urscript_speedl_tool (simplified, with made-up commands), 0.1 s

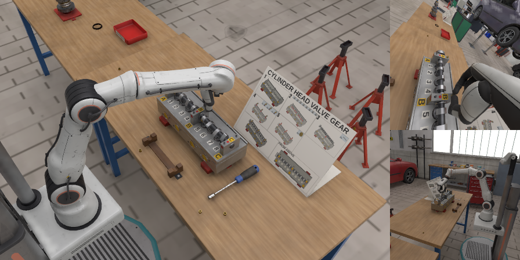R 41 1011 997, -1 100 0, -10 0 99, 0, tips 24 52 155, 26 78 158, 9 63 92, -14 60 82, -31 58 74. Base. Camera 1178, 0 76 65, 100 0 0

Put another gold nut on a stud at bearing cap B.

speedl(in_tool([0.000, 0.000, 0.000, 0.00, 0.00, 0.00]), a=5)
rq_move(255)
set_thumb([0.000, 0.000, 0.000])
set_index([-0.001, 0.020, -0.001])
set_middle([0.000, 0.000, 0.000])
set_ring([0.000, 0.000, 0.000])
set_little([0.000, 0.000, 0.000])
set_base([0.000, 0.000, 0.00])
